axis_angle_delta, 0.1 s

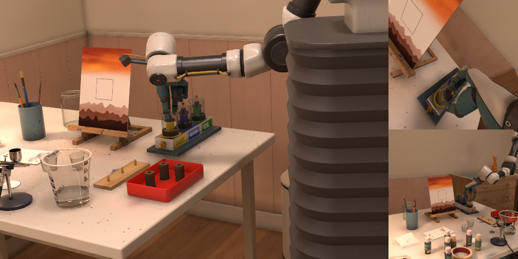R 455 -389 838, 0 0 -100, -7 -100 0, 39, tips 15 20 124, 24 74 126, 6 73 125, -10 43 56, -22 42 51. Base. Camera 205 1306 1338, 10 -95 -31, -99 -9 -6

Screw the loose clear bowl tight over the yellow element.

position: 0.0 0.0 0.0; rotation: -0.02 0.00 -1.00 10.4; gripper: 2.4; thumb: 0.3 3.0 -0.9; index: -0.2 -1.7 -0.4; middle: 0.0 -1.5 -0.6; ring: 0.0 0.1 0.0; little: 0.1 0.0 0.0
base: 0.0 0.0 0.0
